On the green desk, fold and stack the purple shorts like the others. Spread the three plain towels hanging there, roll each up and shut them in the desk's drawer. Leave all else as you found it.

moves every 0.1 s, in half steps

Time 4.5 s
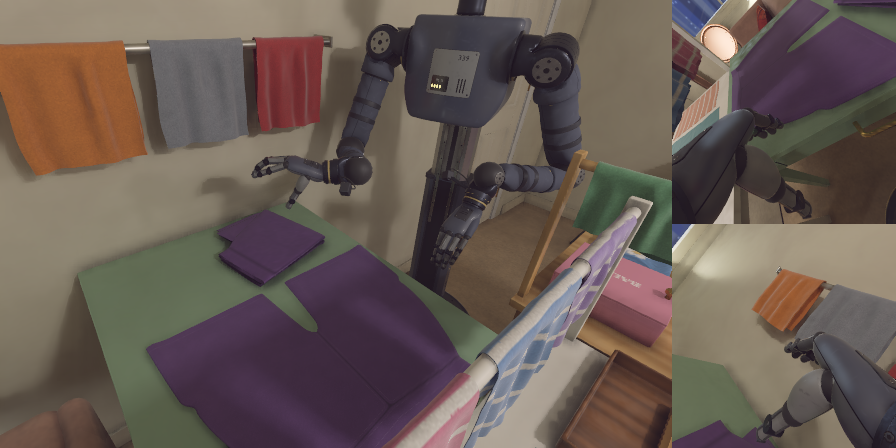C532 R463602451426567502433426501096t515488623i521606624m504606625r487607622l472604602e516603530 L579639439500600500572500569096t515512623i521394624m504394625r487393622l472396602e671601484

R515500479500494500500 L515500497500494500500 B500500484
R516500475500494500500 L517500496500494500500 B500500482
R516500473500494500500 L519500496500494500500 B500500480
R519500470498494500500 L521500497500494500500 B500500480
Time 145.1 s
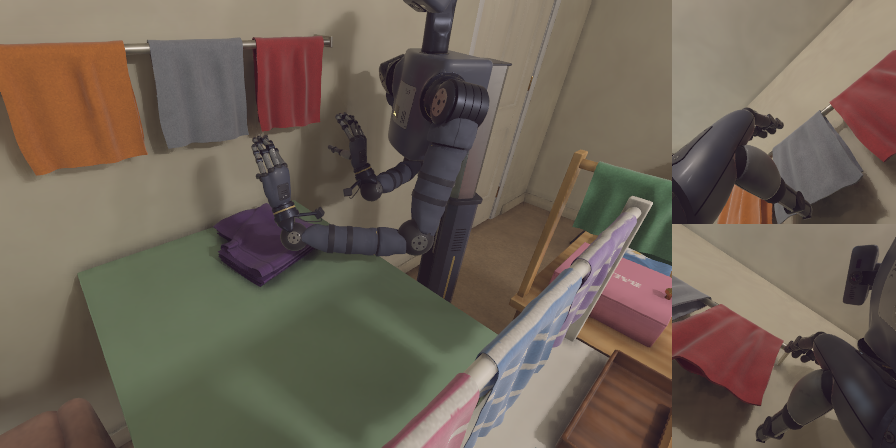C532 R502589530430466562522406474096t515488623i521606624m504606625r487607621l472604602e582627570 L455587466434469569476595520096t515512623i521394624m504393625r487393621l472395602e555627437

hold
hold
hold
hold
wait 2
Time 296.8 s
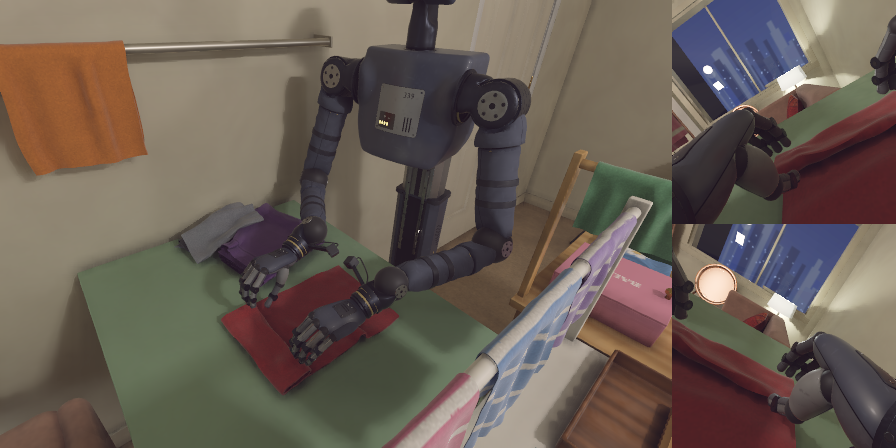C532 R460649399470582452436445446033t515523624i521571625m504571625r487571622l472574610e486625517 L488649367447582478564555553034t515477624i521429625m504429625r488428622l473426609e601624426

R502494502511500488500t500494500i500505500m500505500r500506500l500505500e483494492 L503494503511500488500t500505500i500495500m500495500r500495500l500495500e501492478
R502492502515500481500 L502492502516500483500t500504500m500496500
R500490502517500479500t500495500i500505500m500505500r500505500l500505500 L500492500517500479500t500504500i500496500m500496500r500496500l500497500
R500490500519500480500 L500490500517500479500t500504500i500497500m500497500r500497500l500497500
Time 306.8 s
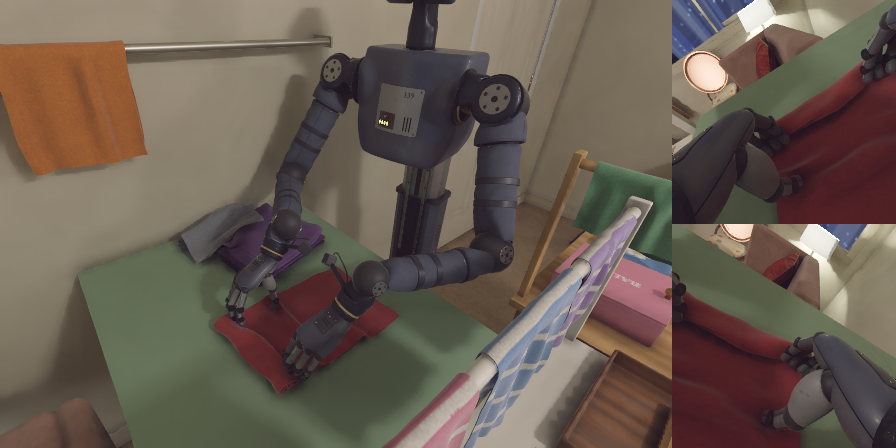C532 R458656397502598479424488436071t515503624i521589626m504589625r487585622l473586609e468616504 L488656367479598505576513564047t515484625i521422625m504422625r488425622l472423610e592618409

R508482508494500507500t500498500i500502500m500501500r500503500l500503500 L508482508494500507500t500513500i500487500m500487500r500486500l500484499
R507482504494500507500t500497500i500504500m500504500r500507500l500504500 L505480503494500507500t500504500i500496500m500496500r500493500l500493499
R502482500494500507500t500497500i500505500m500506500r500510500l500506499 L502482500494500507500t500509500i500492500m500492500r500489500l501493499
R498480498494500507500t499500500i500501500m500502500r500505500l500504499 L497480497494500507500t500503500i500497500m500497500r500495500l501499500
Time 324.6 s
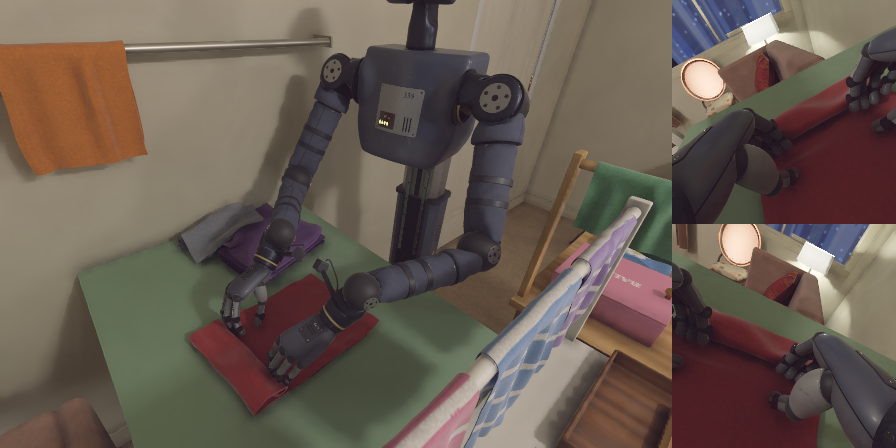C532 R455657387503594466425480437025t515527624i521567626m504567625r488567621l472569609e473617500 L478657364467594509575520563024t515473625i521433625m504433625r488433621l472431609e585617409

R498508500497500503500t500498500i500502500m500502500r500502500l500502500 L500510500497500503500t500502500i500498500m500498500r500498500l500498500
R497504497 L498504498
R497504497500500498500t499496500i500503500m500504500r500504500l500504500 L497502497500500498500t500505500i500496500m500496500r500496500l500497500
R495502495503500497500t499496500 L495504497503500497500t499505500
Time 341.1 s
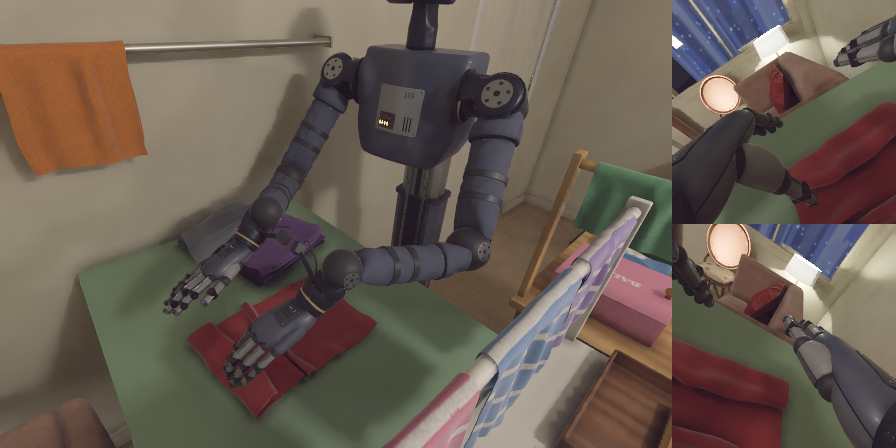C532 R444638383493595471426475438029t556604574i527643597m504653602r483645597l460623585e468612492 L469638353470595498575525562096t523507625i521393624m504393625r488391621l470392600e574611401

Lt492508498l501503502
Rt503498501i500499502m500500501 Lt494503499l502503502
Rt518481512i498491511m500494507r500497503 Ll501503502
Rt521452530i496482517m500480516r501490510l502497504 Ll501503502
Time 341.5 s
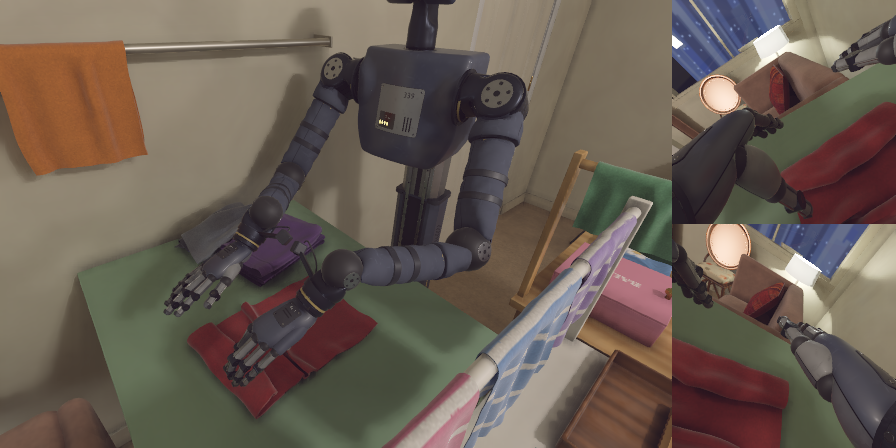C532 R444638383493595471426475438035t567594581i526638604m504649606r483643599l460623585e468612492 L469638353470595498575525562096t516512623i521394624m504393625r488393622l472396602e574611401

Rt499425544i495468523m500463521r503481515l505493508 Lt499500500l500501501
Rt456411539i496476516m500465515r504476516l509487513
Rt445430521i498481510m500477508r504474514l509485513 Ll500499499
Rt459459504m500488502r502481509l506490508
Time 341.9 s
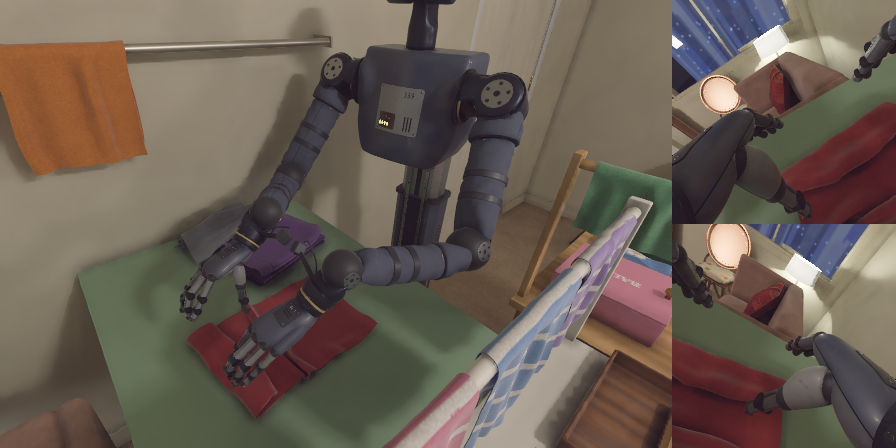C532 R444638383493595471426475438095t530499626i521608623m504611626r487614619l470608600e468612492 L469638353470595498575525562096t515512623i521394624m504393625r488393622l472397603e574611401

Rt483481497l503494504
Rt490493498
hold
R495502495500500498500t495503501i500496502r500495500l501497502 L497502497502498498500t500498500i500501500m500502500r500505500l499500500
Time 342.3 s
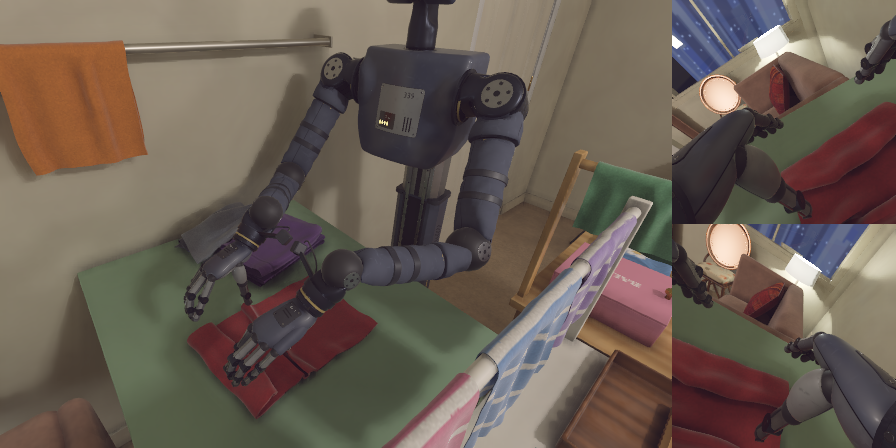C532 R444638383493595471426476438096t516488623i521606624m504606626r488607622l472604602e468612492 L469638353471596498575524562096t515512623i521394624m504393625r488393622l473399604e574611401

R487506487503500495500t498508502i500493502m500498500 L489506493505498495500t500494502i500504501m500503501
R480510481506500491500t499505501i500495501m500495500r500496500 L486510491506500493500t500494501i500507501m500506500r500505500l500502501
R478512481506500491500t500504500i500498500r500496500l500497502 L486512489506502493500t500494501i500507501m500506500r500505500l500501501e482480481
R480512481504500493500t500503500i500496499m500489500r500496500l500497502 L486514489508500494500t500495500i500506500m500510500r500505500l500504502e482478481
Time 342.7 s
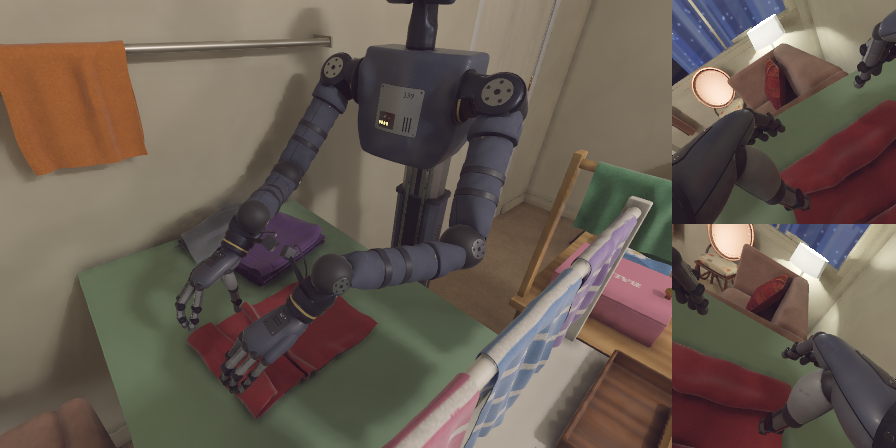C532 R440641379499597475424483437088t515495625i521595627m504601625r488600622l472600604e467609488 L466641351475597503576518563088t515505625i521402625m505400625r488401622l473402606e570608399

R482510481504500493500t500504500m500495500r500496500l500497502 L488512489507500495500t500496500i500505500m499505500r500505500
R481512483506500493500t500504500i500496498m500490500r500490500l500491504 L489512493505500495500t500496500i500505500m499505500r500505500
R483512486504500493500t500504500i500500499m500495500r500496500l500496502 L489512493506500493500t500496500i500506500m500505500r500505500l500504502
R485514486504500493500t500511500i500493500m500490500r500490500l500491503 L489514493508500494500t500490500i500505500m500510500r499510500l500504502
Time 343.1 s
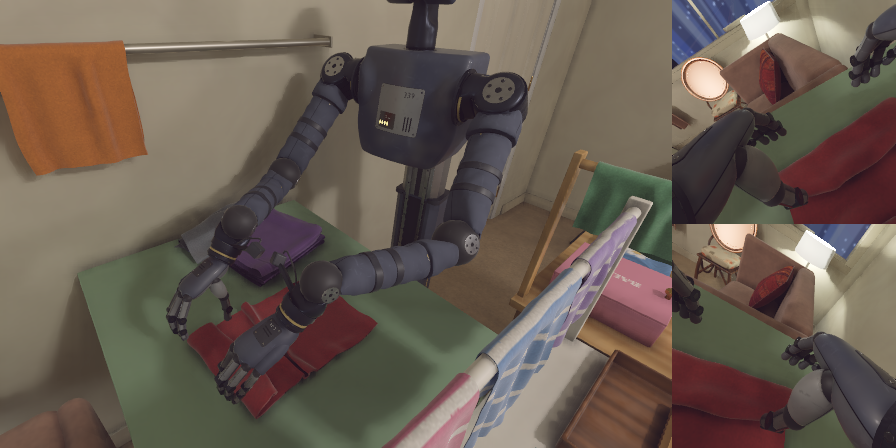C532 R436644375504598478424489436076t515501625i521592626m504591626r488593622l472593608e466605482 L464644349480598508576511564075t515499625i521409625m504408625r488407622l472407608e565604397

R484516488506500493500t500509500i500496500m500495500r500496500l500496501 L490514491508500494500t500495500i500505500m500505500r499505500l500504501
R486514489506500493500t500510500i500490500m500495500r500489500l500493501 L491514494505500495500t500490500i500505500m500506500r500510500l500509501
R490514490504500493500t500503500i500497500m500495500r500495500l500494500 L493514494505500495500t500496500i500505500m500505500r500505500l500504500
R492514492504500493500t500509500i500490500m500489500r500490500l500494500 L495516495506500493500t500490500i500511500m500511500r500510500l500509499
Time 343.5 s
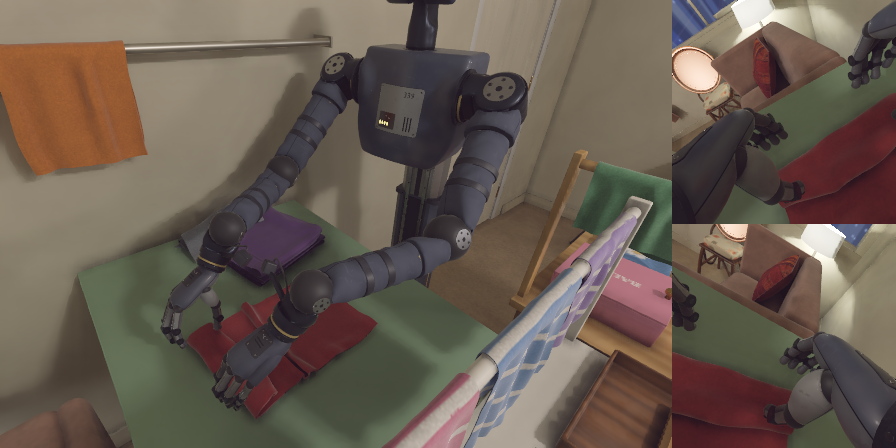C532 R434647373510598482423496436057t515511625i521583626m504583626r488583622l472584609e466602477 L462647348484598513577504564059t515490625i521416625m504417625r487417622l473416609e560600396

R491516494506500493500t500502500i500499500m500498500r500496500l500496500 L495514497506500493500t500499500i500502500m500501500r500504500l500503499
R493514494504500493500i500498500m500498500l500497500 L495516497508500494500t500493500i500504500m500501500r500504500l500504500
R497516497504500493500t500503500i500495500m500494500r500495500l500495500 L497516497507500495500t500496500i500505500m500505500r500505500l500505500
R498516500506500493500t500509500i500495500m500494500l500495500 L498516500505500495500t500490500i500510500m500511500l500506500
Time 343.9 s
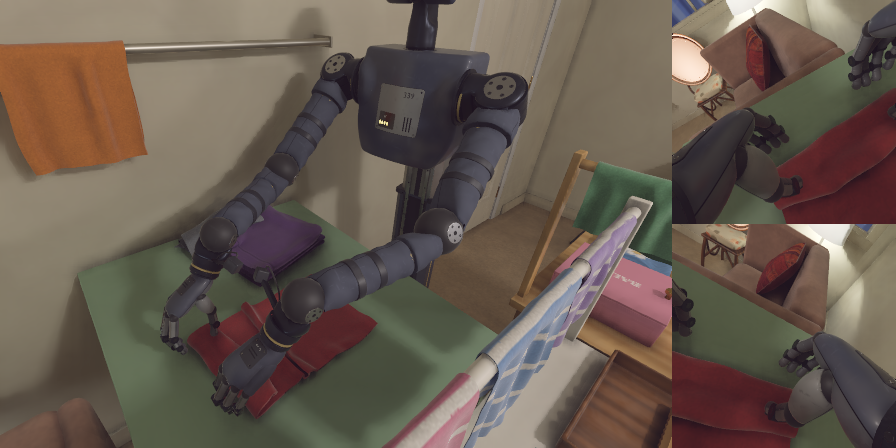C532 R432651372516598486423503436046t515515625i521577626m504576626r488577622l472578609e466598473 L462651348489598518577497564045t515483625i521423625m504423625r487424622l473423609e554596396

R500516500505500495500i500494500m500494500r500495500l500495500 L500516500504500493500t500497500i500502500m500502500r500504500l500503500
R498516500503500495500t500505500i500494500m500495500r500495500l500495500 L500516498506500493500t500498500i500502500m500502500r500503500l500503500
R498518498503500495500t500501499i500497499m500498499 L498518500505500495500t500499500i500501500m500501500r500503500
R498520498505500495500t500506499i500495499m500497499r500497500l500497500 L498520500503500495500t500494499i500505500m500504500r500506500l500505500
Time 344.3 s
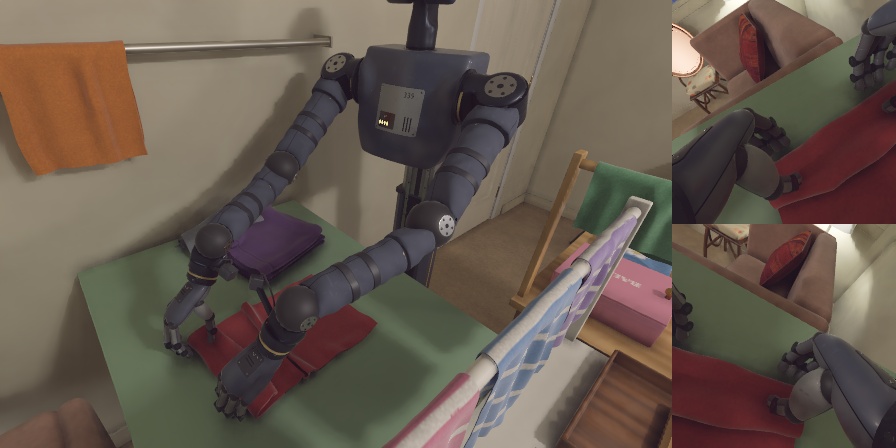C532 R432655372520597489424509436034t515522624i521571625m504571625r488571622l472573609e466596470 L462655347493597522577491564037t516479625i521427625m504427625r487428622l472427609e550592396

R500520500506500493500t500502500i500498500m500499500r500495500l500495500 L498520498503500495500t500499500i500502500m500502500r500503500l500503500
R500514500t500506499i500495500m500498500r500494500l500495500 L500514500503500495500t500494499i500503500m500502500r500504500l500504500
R500508502502500498500t501510498i500494499m500497500l501495500 Lt499499500m500503500r500499500l500499500
Rt500499500i500501500m500499500r500503500l501503500 Lt500495499i500503499m500502499r500503500l500503500
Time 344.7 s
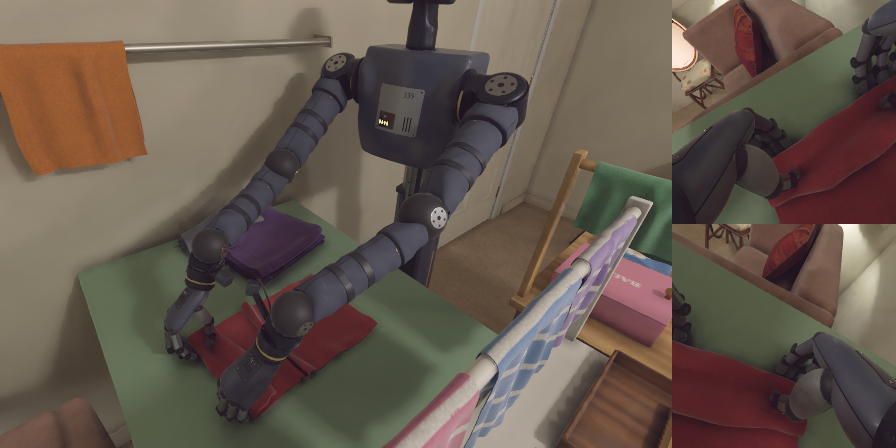C532 R432657372523597492424513436021t516530623i521565625m504568625r488565622l472567609e467593467 L462657347496597524576487563030t515476624i521431625m504430625r487432622l472430609e545588396

L500502500t500501500i500501500m500501500r500499500l500499500
Rt499493502l500504500 Lt499500500r500498500l500498500
Rt499495501
R500500500
Rr499502500 Lt499501501
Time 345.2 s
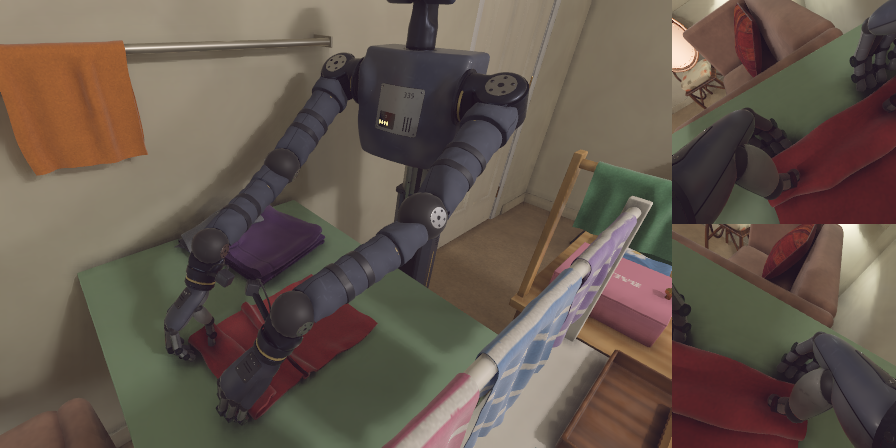C532 R432657372523597492424513436031t515523625i521569625m504569625r488570622l473572609e467593466 L462657347496597524576487564030t515475624i521431625m504430625r487430622l472428609e545588396

Rr500501500
hold
Rt500503500i500499500r500494500l500494500 Lt500497500i500502500m500501500r500507500l500507500
R502500502t501509498i500496499m500498499 L503502503502500500500t500491498i500504499m500503499
R503500503502500498500t501514497i500494499m500497499 L505502503502500498500t500498499i500501500m500502500r500504500l500504500
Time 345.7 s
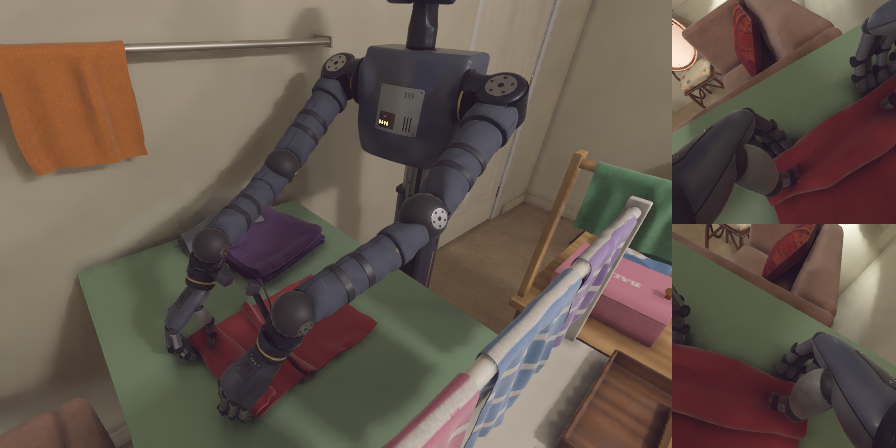C532 R433657373523597492424513436024t515528624i521567625m504568625r487565622l472566609e467593467 L462657348497597524576487563024t515472624i521434625m504432625r487436622l472434609e545588396

R503500503503500497500t501517495i500492498m500496499r500498500 Lt500493499i500503500r500502500l500502500
R504500501500500498500t499500501i500498501m500497501 L502500502t501489497i500505499m500502499
R503500503497500503500i500500501m500497501 L503500503498500502500t501484496i500508498m500504499
R503498505494500507500t499494503i500499501m500497501r500498500l500498500 L505500503495500505500t501486496i500507498m500505499r500502500l501502500
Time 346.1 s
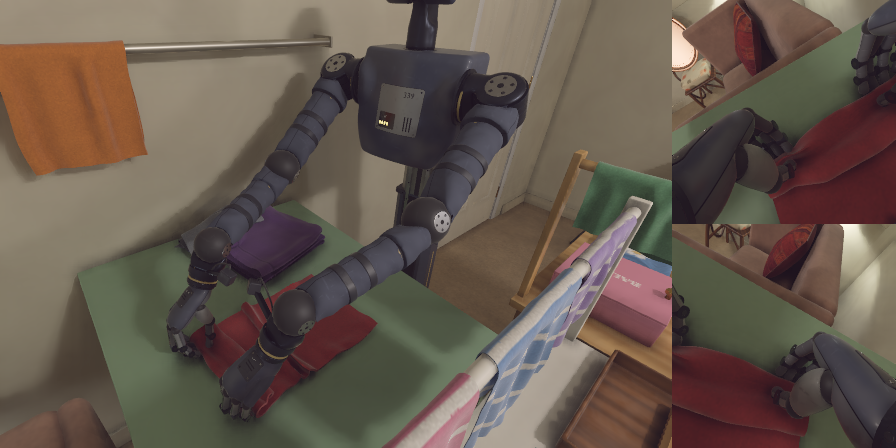C532 R433657373522597492424512436016t515532624i521563625m504564625r487564622l472566609e467594468 L463657348496597523576488564009t516461622i521439624m504435624r487437622l472435609e547590396

R503498505494500507500t501501500m500499500r500495500l500495500 L505500503494500507500r500502500
R505498503491500512500t501510497i500494498m500498499r500495500l500495500e495524530 L505498505491500512500t500494498i500505499m500503499r500503500l500502500
R507498506483500519500t502517494i500492497m500496498r500496500l500496500 L507496506483500521500t500494498m500503499r500503500l500502500
R508496508478500526500t501514496 L511498507478500526500i500505499
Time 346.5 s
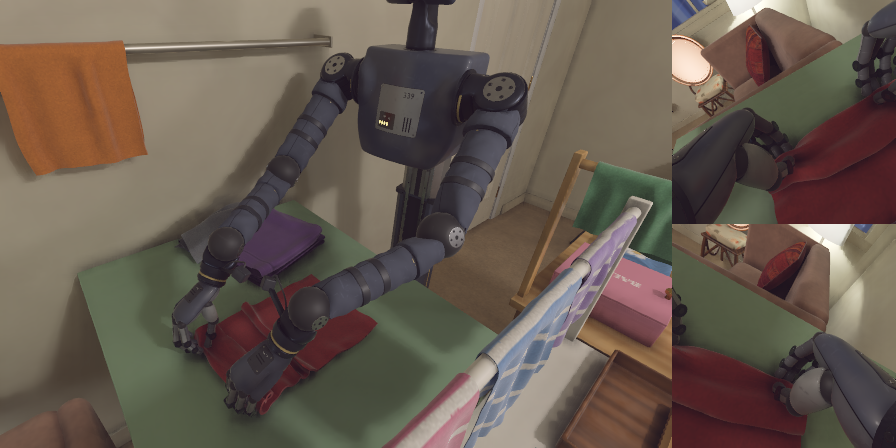C532 R434657374508598480424493436004t517541621i521559624m504562625r487558622l472560609e467604478 L464657349482598511577507564004t517458621i521440624m504438624r487440622l472438609e560603399

R510496509475500527500i500495499 L510496509477500528500t500494498i500506499m500502500l500502500
R509498506481500522500t500507498 L507496506482500525500t500494498m500502500r500501500
Rt499507497i500493498m500497499r500498500l500499500 L502500502491500512500i499507498m500502500r500502500
R500500498497500503500l500498500 L500502500497500503500t500493498m500503500l500501500
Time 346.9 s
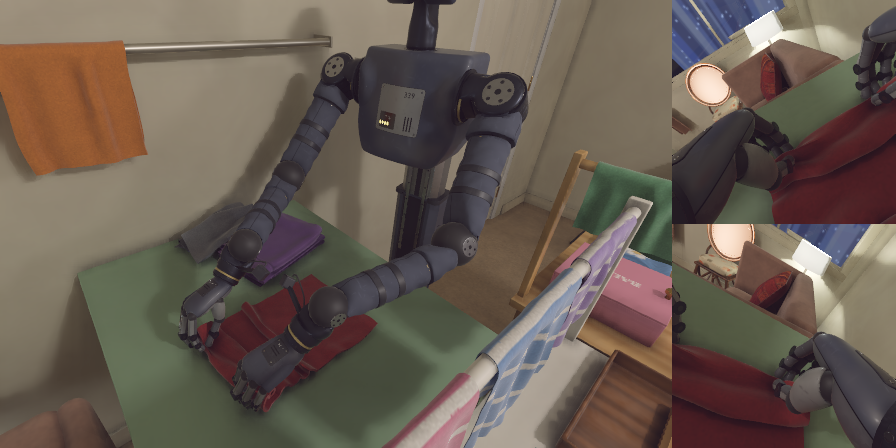C532 R435656374498596471425479437002t517542622i521559625m504560624r487557622l472559609e469608483 L464656350471596503575520563003t517457621i521440625m504439624r487442622l472440609e566608401

Rt499508497 Li499507498l500502500
L500500500t500492497r500501500
Rm500498500 Li500508497m500503499r500502500
R500500500i499492498 Lt500492497l500501500
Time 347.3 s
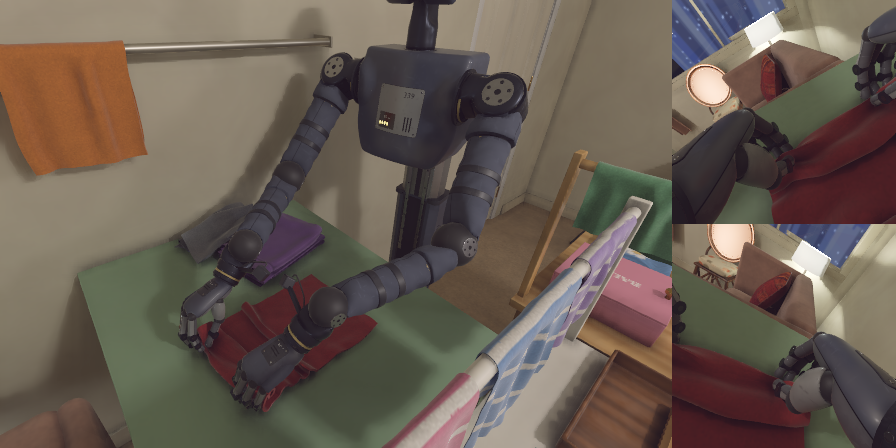C532 R435656374497596471425479437002t517542622i521559625m504559624r487556622l472558609e469608483 L464656350471596503575521563002t517457621i521440625m504440625r487443622l472442609e566608401

Rm500497499r500499500
hold
Rt500509496i500492497m500497499r500498500l500499500
hold
R500496500498500502500 L500496500500500502500
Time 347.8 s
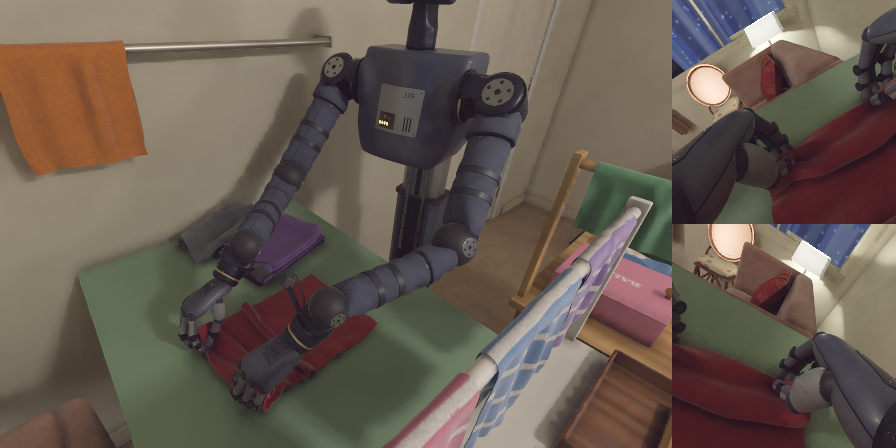C532 R435656374497596471425479437002t517542622i521559625m504558624r487555622l472557609e469608483 L464656350471596503575521563002t517457621i521440625m504440625r487444622l472442609e566608401

R498490500495500505500 L498490498497500505500
R496484499494500507500 L497486495492500508500
R498482498492500508500t500509497 L495484497491500510500
R498484498491500510500 L495484497491500510500
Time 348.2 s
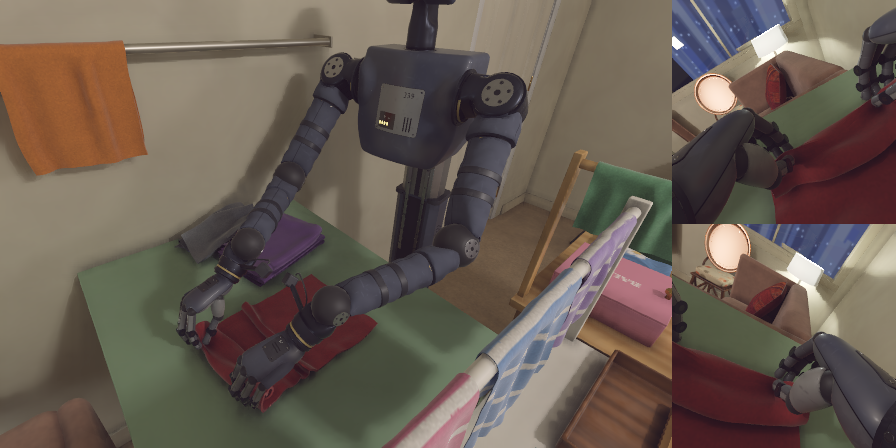C532 R434653373492594466427471439002t517542622i521559625m504558624r487554622l472557609e469609485 L463653349465594498574529561002t517457621i521440625m504440625r487444622l472442609e568609402

R498484498491500510500 L497482497492500508500
R496484499491500510500i500491497m500497499 L497482497491500510500
R498484500491500512500t500509497 L497484497491500512500
R498484500489500514500 L497486497489500514500
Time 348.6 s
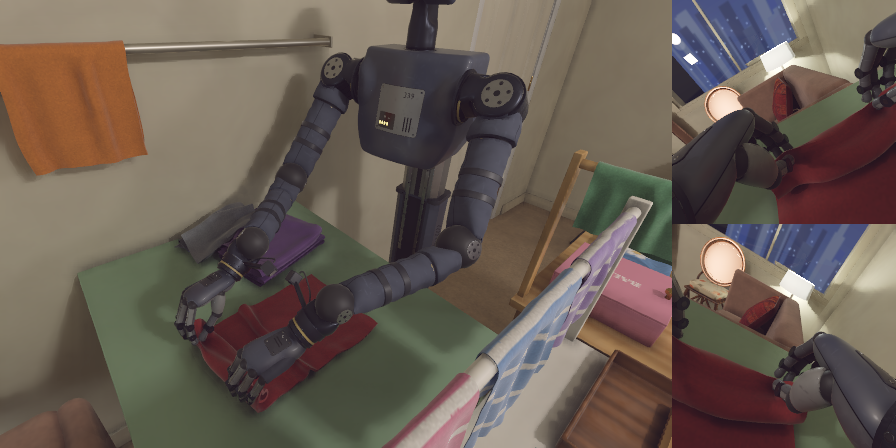C532 R433649373484590459430461441001t517542622i521559625m504558625r487554622l472557609e471611487 L462649348457590492571539559001t517456621i521440625m504440625r487444622l472442609e570611403

R500484500487500513500l500499500 L497484497489500514500
R500484500489500514500 L497484497489500514500
R500486500489500514500t499509496 L497484497489500514500
R502488500490500510500 L497488497489500512500
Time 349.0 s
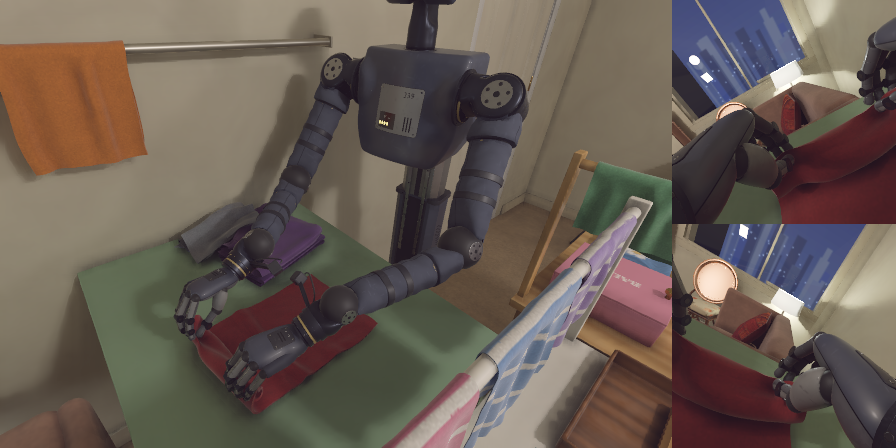C532 R433645373475584452434449445001t517543622i521559625m504558625r487554622l472556609e473613489 L461645347448584484566551555001t517456621i521439625m504440625r487444622l472442609e572612405

R502494500495500505500 L498494498
R500498500
L500500500
hold
R503498503500500502500 L503498505500500502500
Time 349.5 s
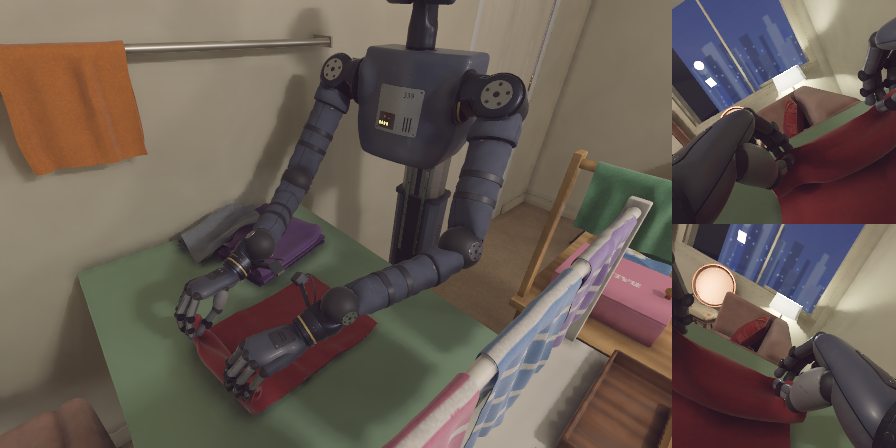C532 R433645373474583450435447446001t517543622i521559625m504558625r487554622l472556609e474614490 L460645346447583482565553554001t517456621i521439625m504440625r487444622l472442609e572613406

R512496511497500505500e503506513 L512496511497500505500
R519496517494500507500e509512523 L521496517494500507500
R523496517494500507500e515516522 L522496519494500507500
R521498517494500507500e515516522 L523498517494500507500
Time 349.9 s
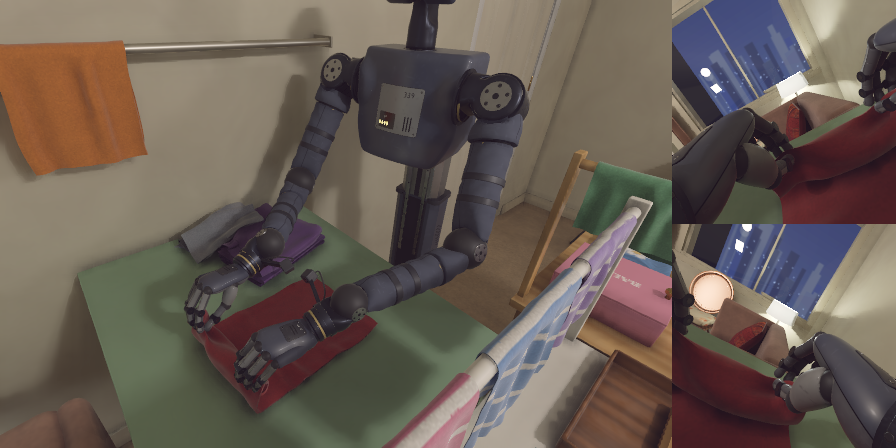C532 R437644376470579447438442448001t517543622i521559625m504558625r487554622l472556609e476617494 L465644350443579479562558552001t517456621i521439625m504440625r487444622l472442609e577616410

R519500517494500507500 L521500515494500507500
R521502517494500507500 L519502517494500507500
R521502517494500507500 L520502519494500507500
R520504519494500507500 L520502519494500507500
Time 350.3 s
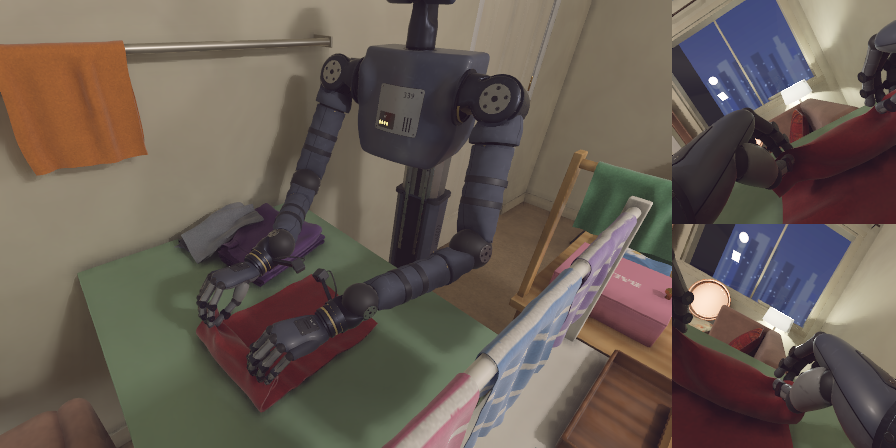C532 R441644379465575444441436450001t517543622i521559625m504558625r487554622l472556609e480620498 L469644353439575476559564549001t517456621i521439625m504440625r487444622l472442609e582620414

R521504517494500507500e510510521 L521502517494500507500
R521506517494500507500e501506521 L521504517494500507500
R521508517494500507500e501506521 L520508519494500507500
R517506514495500505500e502504517 L517506514495500505500
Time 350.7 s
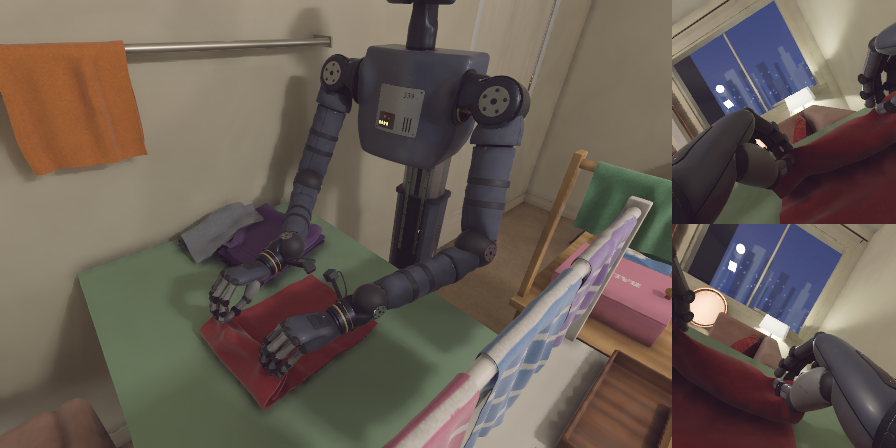C532 R446645383462571441444431453001t517543622i521560625m504558625r487554622l472556609e482622503 L473645357435571473556569547001t517456621i521439625m504440625r487444622l472442609e587622419

Re500502508 L509504506
R502502502 L502500500500500502500
hold
hold
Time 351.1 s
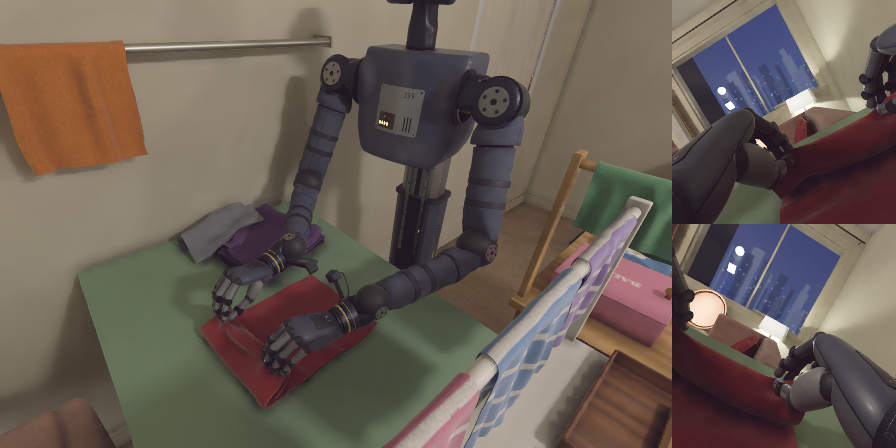C532 R446646384461570440445431454001t517543622i521560625m504558625r487554622l472556609e482622504 L474645358434570472555570546001t517456621i521439625m504440625r487444622l472442609e588623420

hold
hold
R510502509498500502500 L507502506
R519504515497500503500 L514506511497500503500
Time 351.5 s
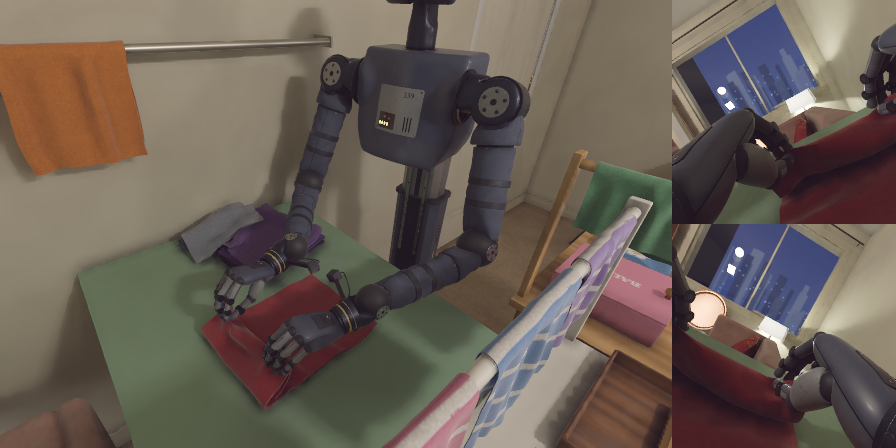C532 R448646385461570440445430454001t517543622i521560625m504558625r487554622l472556609e482622505 L475646358434570472555570546001t517456621i521439625m504440625r487444622l472442609e589623421

R521504517497500503500 L515506514
R519504517497500503500 L515506514497500503500
R517506514 L512506511
R514508511 L510508510
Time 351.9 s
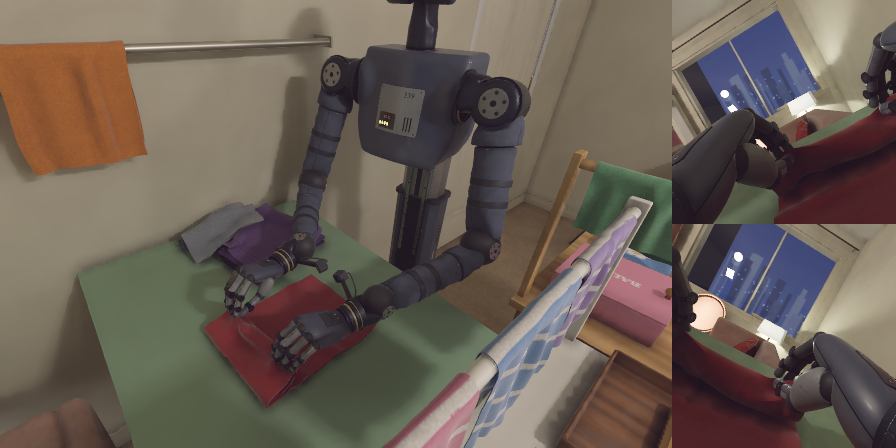C532 R452647388460568439447428455001t517543622i521560625m504558625r487554622l472556609e485624509 L478647361433568471553572545001t517456621i521439625m504440625r487444622l472442609e592624424

R512506511 L510506509
R512506511 L510506509
R512506509 L508506508
R509506506 L507504506
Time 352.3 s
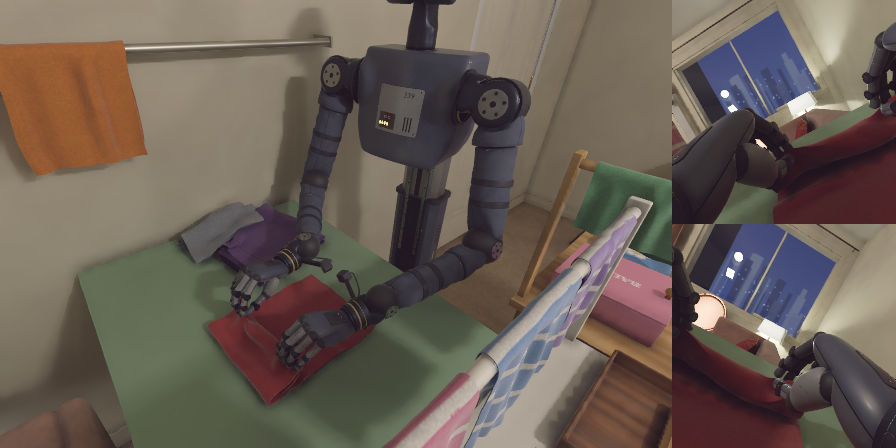C532 R454648390459568439447428455001t517543622i521560625m504558625r487554622l472556609e486624511 L480648363433568471553572545001t517456621i521439625m504440625r487444622l472442609e594624425

R505502503 L503502503
hold
R500500500
hold
R498498500 L498500500
R492494492 L493494494
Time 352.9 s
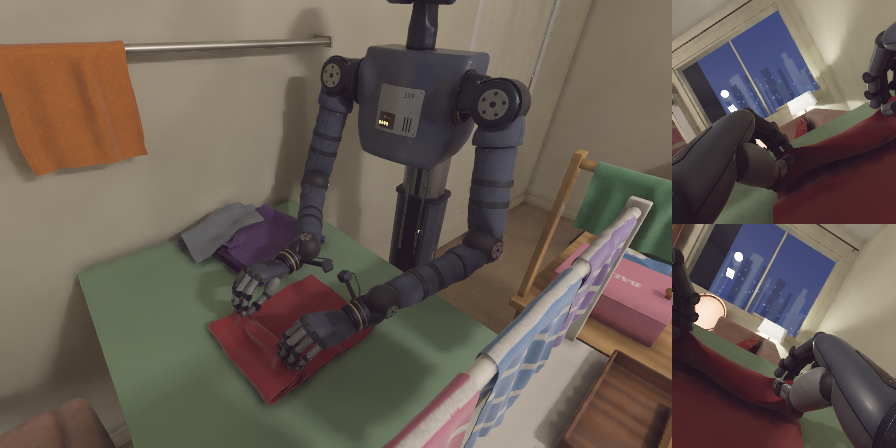C532 R454648390460568439447428455001t517543622i521560625m504558625r487554622l472556609e487625511 L480648363433568471553572545001t517456621i521439625m504440625r487444622l472442609e595624426

R483490486502500498500 L486490489500500498500
R479488483 L481490483503500497500
R481490483502500498500 L479490483
R481494483501500496500 L481492483500500498500
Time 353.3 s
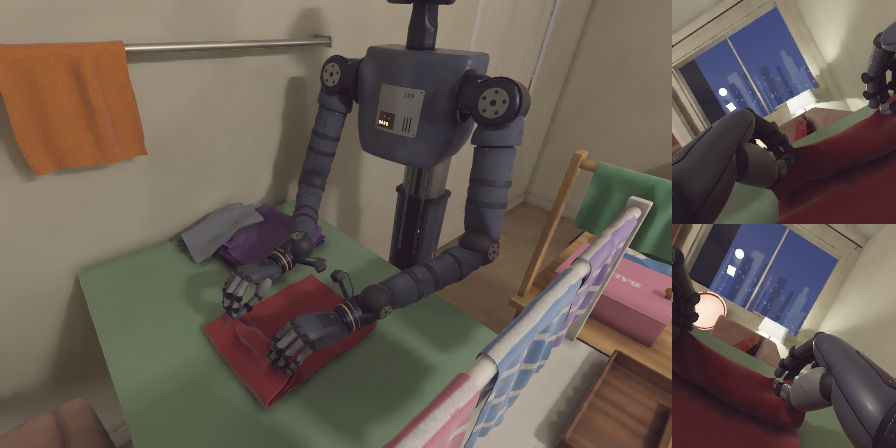C532 R450646387461570440446430454001t517543622i521560625m504558625r487554622l472556609e485624508 L476646359434569472554570546001t517456621i521439625m504440625r487444622l472442609e591624422

R479496483501500496500 L481494483503500497500
R475498482503500497500e480490479 L478496481503500497500
R474498480505500497500 L476500480503500497500
R472500479505500497500 L474502478503500495500
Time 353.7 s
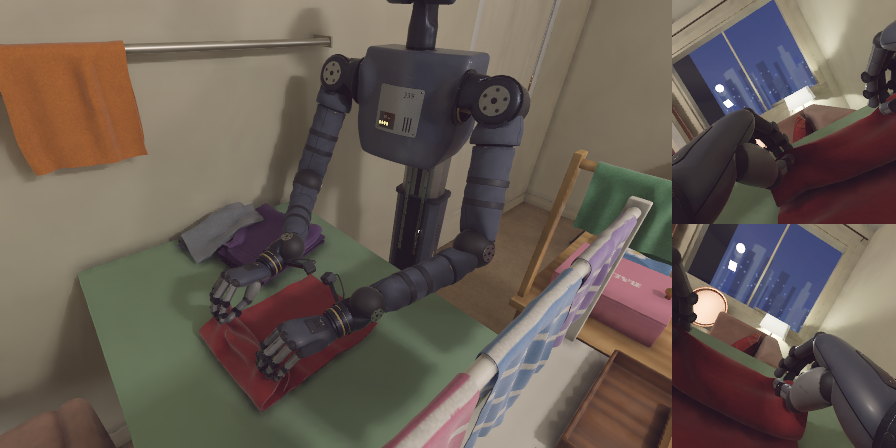C532 R445646382463572442444432453001t517543622i521559625m504558625r487554622l472556609e481622503 L471646355436572473557568547001t517456621i521439625m504440625r487444622l472442609e586622418

R474502480503500495500 L474502478503500495500
R479502483503500495500 L477502483505500497500
R485504486503500497500 L485502486505500497500
R490506490505500495500 L490506491505500495500
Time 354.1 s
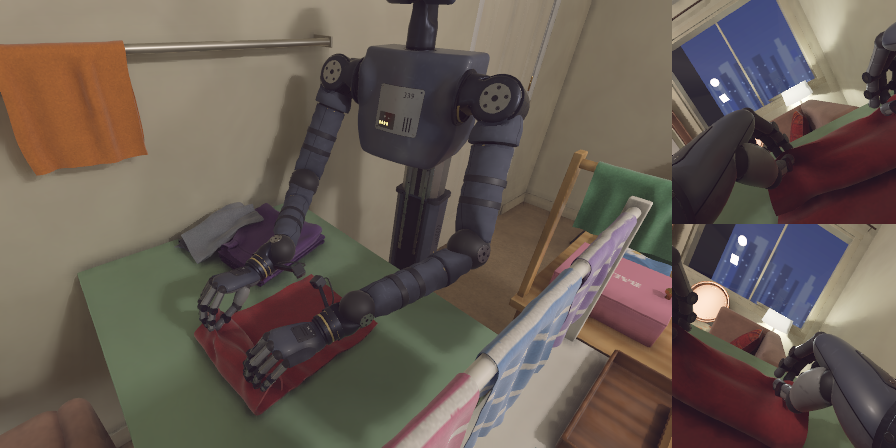C532 R440647379465575444441436451001t517543622i521559625m504558625r487554622l472556609e479619499 L466647351438575476559564549001t517456621i521439625m504440625r487444622l472442609e580619413

R493510494506500493500 L493510494504500493500
R497514497506500493500 L497514497504500493500
R498516498506500493500 L498516498506500493500
R498510500 L498512500
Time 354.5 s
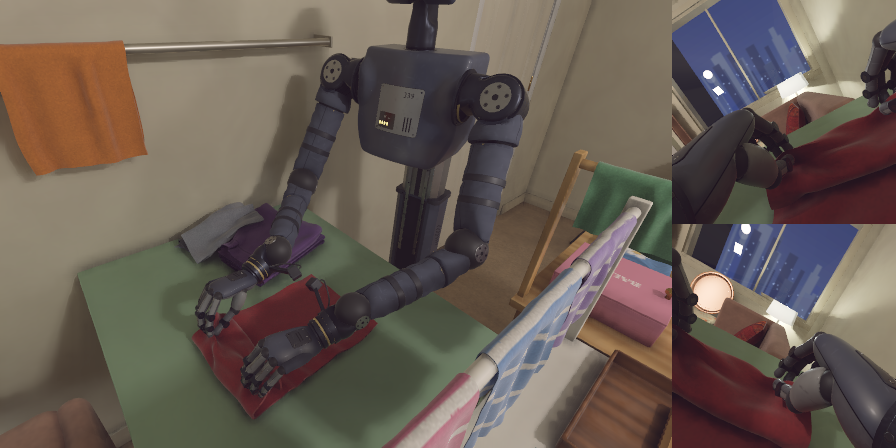C532 R440650378469579447438441448001t517543622i521559625m504558625r487554622l472556609e478618496 L466650351442579479562559552001t517456621i521439625m504440625r487444622l472442609e578617411

R500504500 L500504500
hold
hold
hold
hold
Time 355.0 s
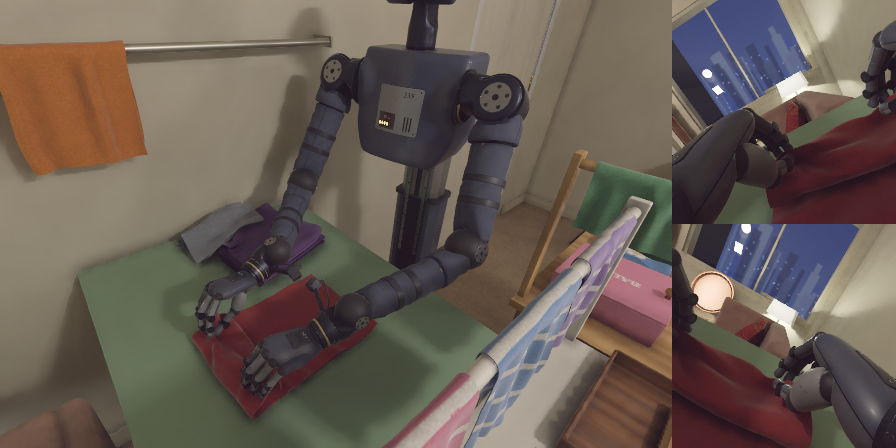C532 R440651378469579447438441448001t517543622i521559625m504558625r487554622l472556609e478618496 L466651351442579479562559552001t517456621i521439625m504440625r487444622l472442609e578617411

R496496499503500497500t499506498i499492498 L497496497503500497500
R493492496505500495500t499505498i499493498m500498499 L495492495506500493500
R493490494506500493500t499501500i499496499m500499500r500502500l500503500 L493490496506500493500t499498499i500506498m501501499r500498500l500498500
R495492495506500493500t499494501i500500499m500503500r500506500l500507500 L495492497506500493500t499508502i500501500m500498500r500494500l500494500
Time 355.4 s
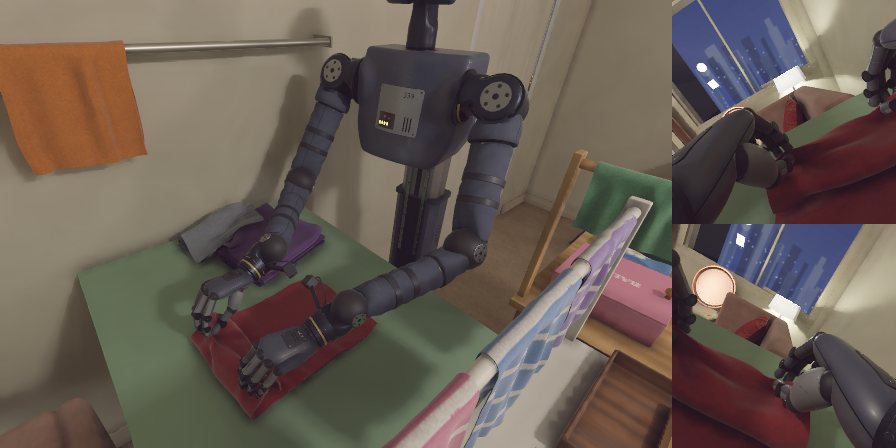C532 R438649377473582450435446446002t516541622i521559625m504558625r487555622l472557609e476617495 L465649350446582482565554554002t517457621i521439625m504440624r487443622l472441609e577616409

R497492497506500493500t498485502i500508500m500509501r501508499l500513500 L497492497506500493500t498517503i500494500m500493501r500489500l499489500
R498492498506500491500t499489502i500505501m500504501r500507500l500507500 L497492497506500493500t499514503i500495501m500495501r500493500l500493500
R498490498509498490500t499488501i500510500m500508500r500509500l501509500 L497490497509502490500t499513502i500491501m500493501r500492500l501492500e498482473
R497490497511496486500t500496500i500503500m500503500r500506500l501503500 L497490497513504487500t500505500i500497500m500497500r500497500l501497500e496476464
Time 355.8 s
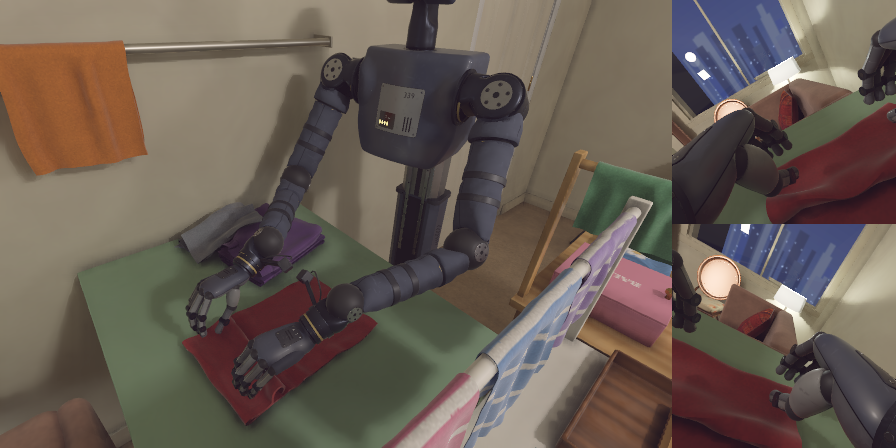C532 R438647377479587454432454443024t515527624i521567625m504566625r488566622l472569609e473615494 L464647350452587487569546556026t515474625i521432626m504433626r487432622l472430609e575614406

R497488495514494483500t500493500i500507500m500507500r500508500l500507500 L497490497516506485500t500506500i500494500m500494500r500494500l501494500
R501490496514494483500t500497500i500502500m500503500r500504500l500503500 L494490501514506483500t500502500i500499500m500498500r500498500l500498500
R503490497514494485500t500494500i500506500m500506500r500506500l500506500 L494488501514504483500t500506500i500494500m500495500r500494500l500494500
R503490497512494484500t500497500i500503500m500503500r500503500l500503500 L495490503514504485500t500503500i500497500m500497500r500497500l500497500
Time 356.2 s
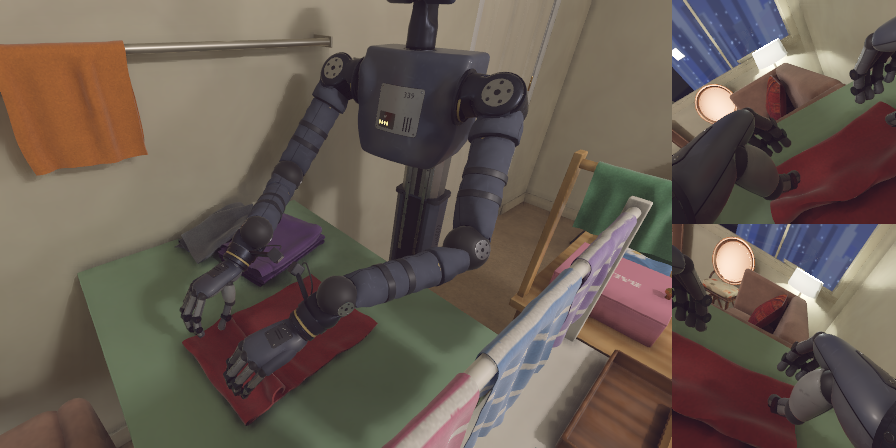C532 R439646376493593463430469436035t515522624i521572625m504573625r488573622l473575609e467611491 L463646350463593499576531558036t515478624i521428626m504428625r487427622l472425609e572608399

R504490499509496486500t500496500i500504500m500504500r500504500l500504500 L499490506511506488500t500504500i500496500m500496500r500496499l500496500
R510492502509496488500t500497500i500503500r500503500 L500492508510506490500t500503500i500498500m500497500
R519492508509494490500m500502500l500502500 L506492512508504492500i500498500r500498500l500498500
R527492514508494492500t500498500l500502500 L509492516508504492500t500502500i500498500m500498500r500498500l500498500
